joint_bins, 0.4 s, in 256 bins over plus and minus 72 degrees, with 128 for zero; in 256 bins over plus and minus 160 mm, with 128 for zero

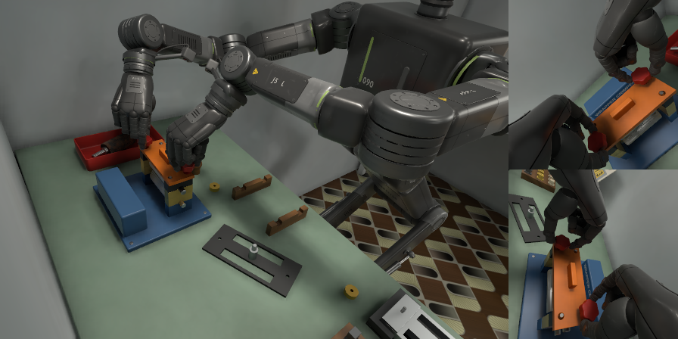R joints 67 27 -43 68 77 -81 -40, 605 -159 141, 0 -1 -100, 41 91 -1, 14, tips 14 26 125, 15 68 127, 6 43 74, -10 40 66, -21 40 59. L joints 93 9 -94 87 51 -81 85, 546 -43 140, 0 1 -100, -100 -5 0, 15, tips 17 -25 125, 15 -67 126, 6 -44 74, -10 -40 66, -22 -39 60. Torso joints 255. Base. Camera 725 467 544, -45 -66 -60, -87 47 14

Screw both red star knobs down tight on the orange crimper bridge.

120 133 124 156 87 134 208 0 129 141 123 129 116 123 128 128 125 128 127 124 129 129 125 128 142 128 125 159 172 42 1 128 115 125 130 139 124 128 128 125 128 129 124 129 128 124 129 128 128 128
